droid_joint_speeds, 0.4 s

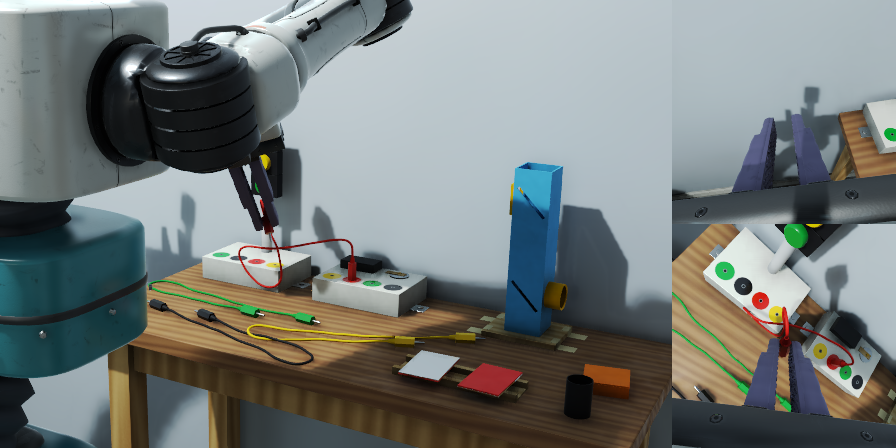R joints 107 6 -113 88 -99 70 55, 553 -1 127, 44 -7 -89, 44 -85 28, 13. L joints 116 67 -125 118 -133 48 -111, 588 310 185, 76 -3 -65, -4 -100 0, 20. Torso joints 306. Base. Camera -644 -724 493, 86 44 -26, 46 -89 2

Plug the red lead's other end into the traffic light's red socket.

[-0.03, -0.26, -0.10, 0.00, -0.48, -0.10, 1.01, 1.00, -0.01, 0.00, 0.00, 0.00, -0.01, 0.00, 0.01, 0.85, 0.002, 0.000, 0.000, 0.000]
